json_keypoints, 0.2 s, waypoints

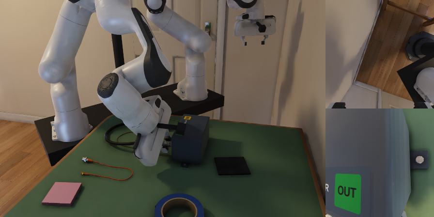R 597 -188 43, 1 57 -82, 57 -68 -46, 27. L 301 536 206, 14 -8 -99, -49 -87 0, 80. Camera 1194 -554 495, -77 47 -43, 53 84 -4
{"right": {"points": [595.6, -256.4, 142.2, 583.5, -172.1, 54.5, 610.2, -204.4, 32.5]}, "left": {"points": [284.1, 545.7, 324.0, 276.2, 492.7, 205.6, 325.3, 579.8, 205.5]}}

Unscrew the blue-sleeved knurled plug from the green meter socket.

{"right": {"points": [601.9, -265.9, 136.4, 591.3, -182.9, 49.8, 602.0, -195.8, 38.5]}, "left": {"points": [284.3, 545.7, 324.0, 276.3, 492.7, 205.6, 325.3, 579.8, 205.5]}}
